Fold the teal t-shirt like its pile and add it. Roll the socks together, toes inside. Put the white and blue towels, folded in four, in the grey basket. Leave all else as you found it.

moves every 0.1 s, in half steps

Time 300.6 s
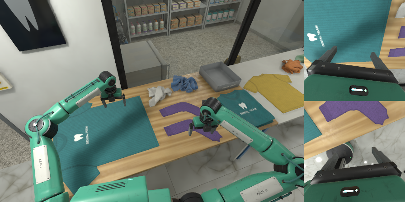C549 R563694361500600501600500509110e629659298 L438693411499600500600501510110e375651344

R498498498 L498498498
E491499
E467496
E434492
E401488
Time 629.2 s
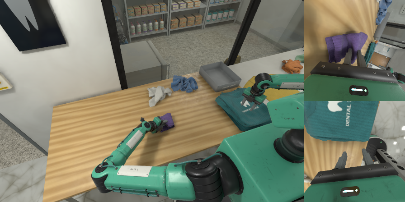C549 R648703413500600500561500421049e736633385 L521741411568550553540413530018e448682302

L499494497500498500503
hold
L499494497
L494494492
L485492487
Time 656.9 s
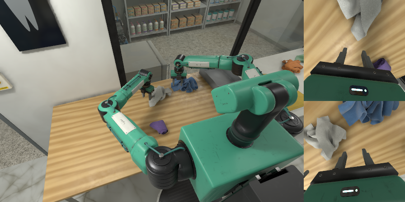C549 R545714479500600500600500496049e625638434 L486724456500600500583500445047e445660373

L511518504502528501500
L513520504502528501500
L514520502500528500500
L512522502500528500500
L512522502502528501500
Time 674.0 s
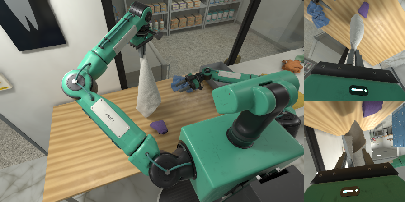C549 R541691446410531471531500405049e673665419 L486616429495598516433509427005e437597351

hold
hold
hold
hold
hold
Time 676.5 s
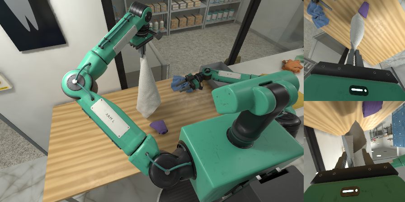C549 R541691446410531471531500405049e673665419 L486616429495598516433509427005e437597351

hold
hold
hold
hold
hold
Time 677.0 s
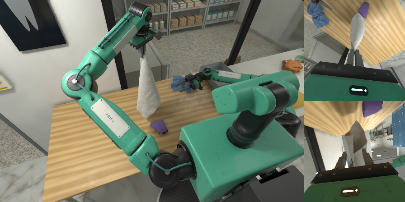C549 R541691446410531471531500405049e673665419 L486616429495598516433509427005e437597351

hold
hold
hold
hold
hold
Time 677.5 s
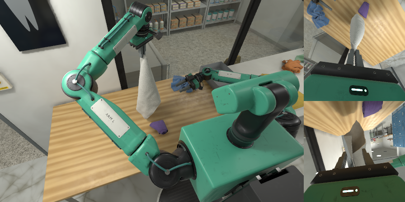C549 R541691446410531471531500405049e673665419 L486616429495598516433509427005e437597351

hold
hold
hold
hold
hold
R496502492501504503500
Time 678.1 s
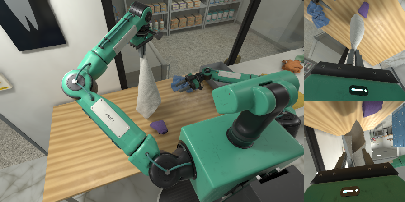C549 R541691446410531471531500405049e673665419 L486616429495598516433509427005e437597351

R492508487500508506500
R487514481499512508500
R481518479499516510500
R474522477498520512500
R467522477498522514500
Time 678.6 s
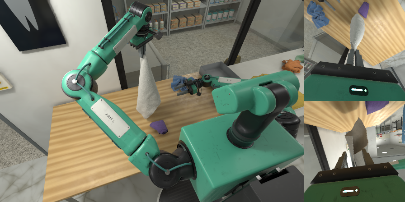C549 R536695442404524482518501402049e675672416 L486616429495598516433509427005e437597351

R464522480500524515500
R463520484500524515500
R462518488498524514500
R461516492498522512500
R459514496501516511500
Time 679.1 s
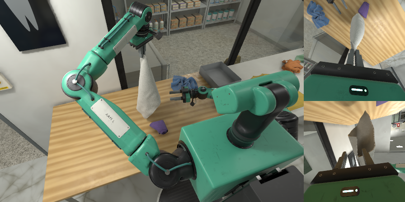C549 R526701439401511504496500400049e670685413 L486616429495598516433509427005e437597351

R456512499502512507500
R458510506501510504500
R462508507501508504500
R471504505
R480500504499504502500
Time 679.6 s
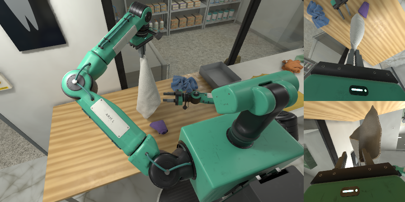C549 R516704440401506512488500401049e661693413 L485616429495598516433509427005e437597351

R491498503
hold
hold
hold
R496498499
R492500499
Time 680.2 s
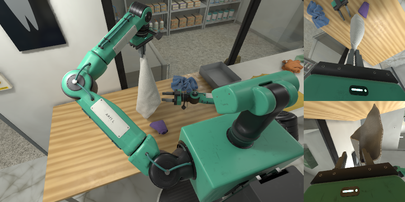C549 R514704441401505513487500401049e659694413 L485616429495598517433509427005e437597351

R485500500
R482498498502500501500
R479498500
R477500501
R472500502
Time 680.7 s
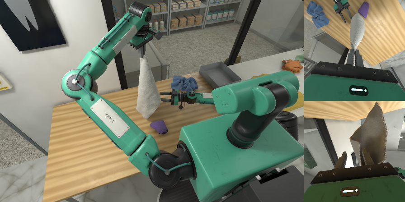C549 R509705442401505513487501401049e654695415 L485616429495598517433509426005e437597351

R472500502500500500497
R473498500
R475498500
R477498501
R480498502
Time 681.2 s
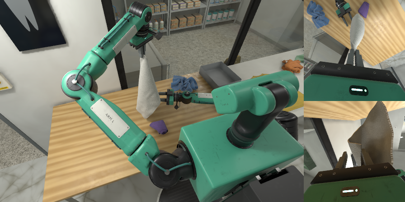C549 R501705443401505513487500401046e646695417 L485616429495598517433509427005e437597351

R487500502
R492498499
hold
R501498498
hold
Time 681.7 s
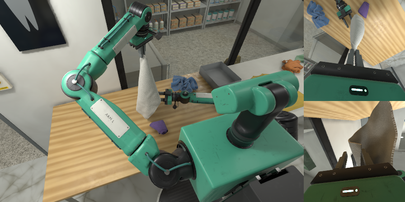C549 R498705443401505513487500401046e644695417 L485616429495598517433509427005e437597351

hold
hold
hold
hold
hold
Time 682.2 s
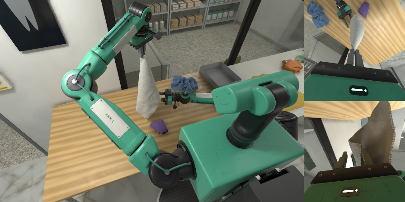C549 R498705443401505513487500401046e644695417 L485616429495598517433509427005e437597351

hold
hold
hold
hold
hold
